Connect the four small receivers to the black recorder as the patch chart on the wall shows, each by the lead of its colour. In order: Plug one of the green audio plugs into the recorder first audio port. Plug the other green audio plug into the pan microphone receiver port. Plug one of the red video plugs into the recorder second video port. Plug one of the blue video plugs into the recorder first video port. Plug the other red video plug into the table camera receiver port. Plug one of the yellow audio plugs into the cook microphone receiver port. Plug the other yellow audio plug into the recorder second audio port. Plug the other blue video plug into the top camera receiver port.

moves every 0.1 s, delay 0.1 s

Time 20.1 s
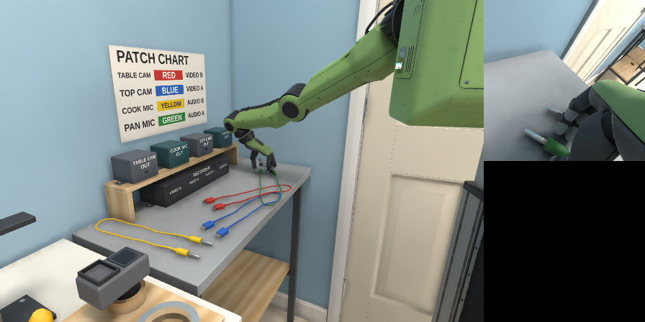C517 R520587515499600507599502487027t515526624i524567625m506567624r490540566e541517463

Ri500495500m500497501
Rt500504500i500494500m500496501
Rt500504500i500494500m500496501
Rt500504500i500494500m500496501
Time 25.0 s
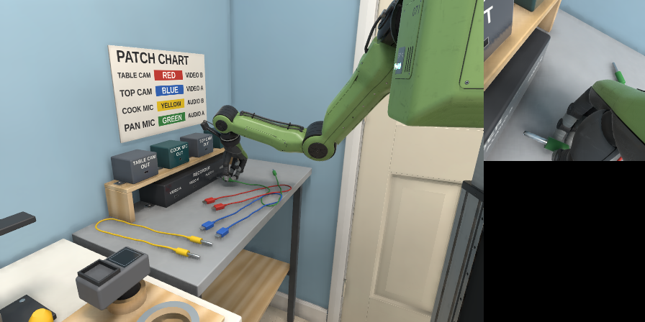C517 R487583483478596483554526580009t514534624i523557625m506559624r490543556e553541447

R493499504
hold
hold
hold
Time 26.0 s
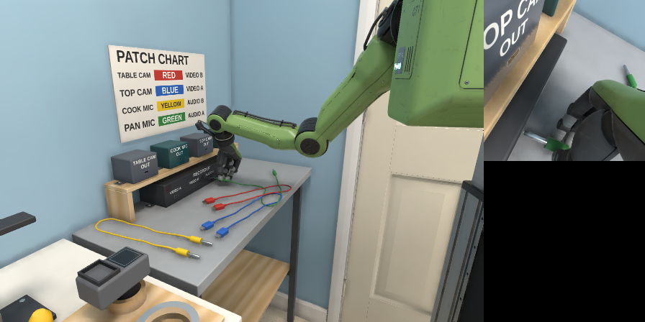C517 R483583485477596482553528580009t514534624i523557625m506559625r490543556e550539447

R495499503
R495499503500500501500
R497500502
hold
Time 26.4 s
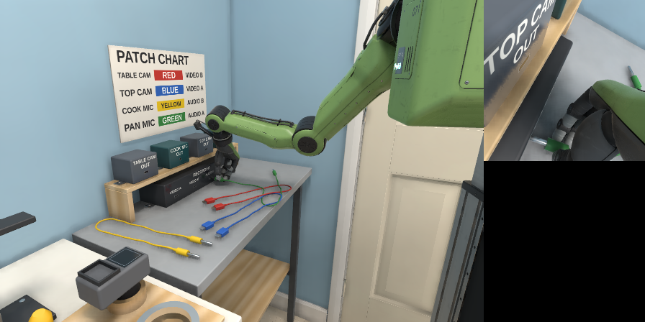C517 R482583485476595482553529580009t514534624i523556625m506559625r490543556e549539447

hold
hold
R499500501500503500500
R498500502500505501500
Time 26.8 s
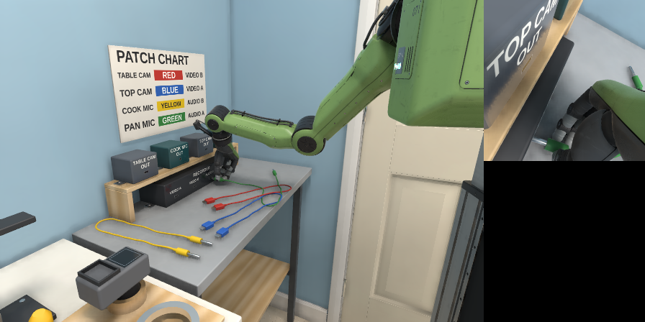C517 R481583486476595482553529580009t514534624i523556625m506559625r490543556e549538447

R496499502500504501500
R494499503
R493499504500500501500t505514496i499495498m500494497
R494501504
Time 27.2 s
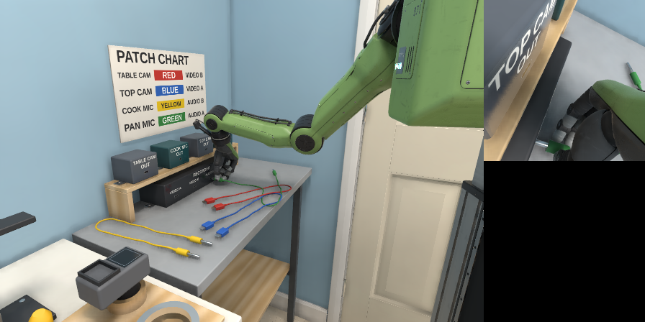C517 R480583486474595482557530577005t512536624i523553624m506558624r490543556e546537447

R498502502t505505499i500500501m500496498
R501502500t504501500i501502501m500498499r500500501
R502503499t501500500i500501500m500499500r500500501
Rt499499500m500501500r500500499
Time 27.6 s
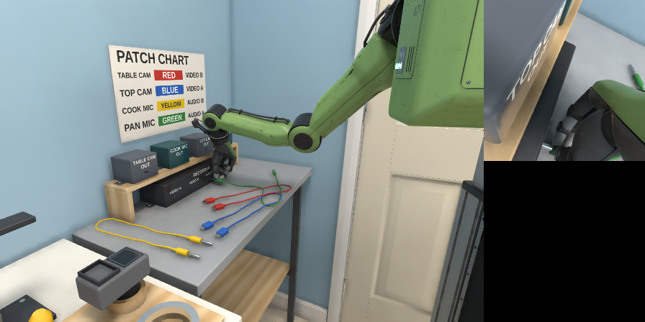C517 R479583487474595482556530577002t514538623i523552624m506557624r490543557e546537447

Rt499498500i500502500m500503501r500500499
Rt499496500i500503500m500505500
Ri500504500
Rt500496500m500502500
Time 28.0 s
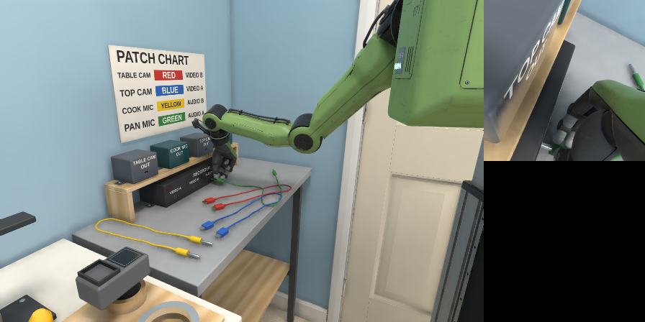C517 R479583487474595482556530577009t513534623i523555624m506561624r490543556e546537447

Rt500498500i500501500
R502501499
R507502496502496500500
R514503492503492500500
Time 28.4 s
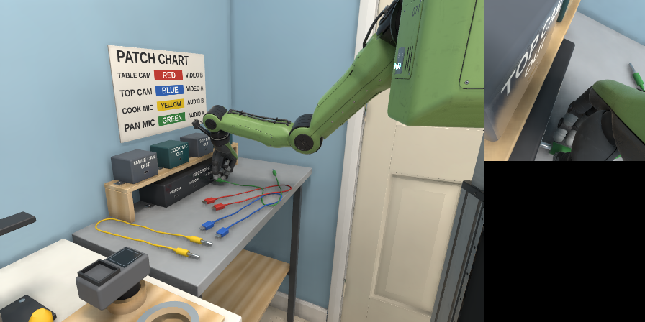C517 R480583486474595483556530578012t513532623i523556624m506562624r490543556e547537447

R517503490503491500500t500501500
R516502490503492500500t500502500
R509501493502495500500i500501500r500500501
Rt501499501i501504501m500501501r500498505
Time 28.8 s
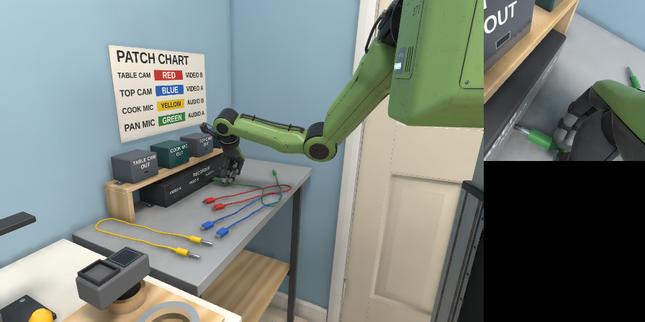C517 R487584482476596484546526585011t513533623i523556624m506562624r490543556e556543446

Rt501498501i501506501m500502501r500499505
Rt502502501i501500502m500498501r500498509
Rt501505500m500496500
R500500500t501505500m500495500
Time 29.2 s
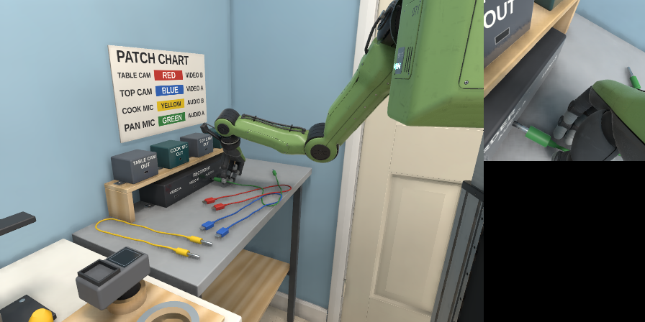C517 R487585482476596484545526585011t514534624i524559626m506561625r490540565e557543446

Rt501505500i500494500m500495500
Rt500504500i500493499m500495500
Rt500504500i500493499m500495500
Rt500505500m500495500
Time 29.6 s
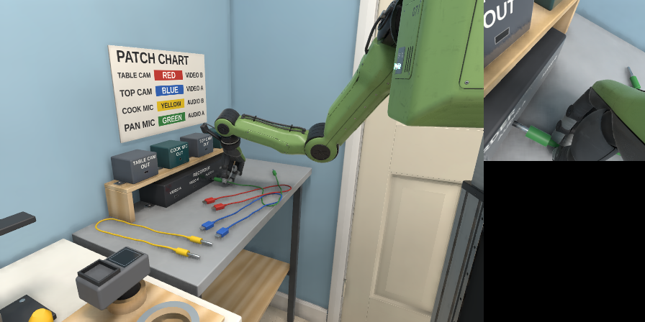C517 R487585482476596484545526585002t515537625i524554626m506555626r490540566e557543446

Rt500506500i499499500m500494500
R499500500t500504499m500494499
R498499501t500503499i499499499m500493499
R497499501t501510497i499494498m499495497r500500499
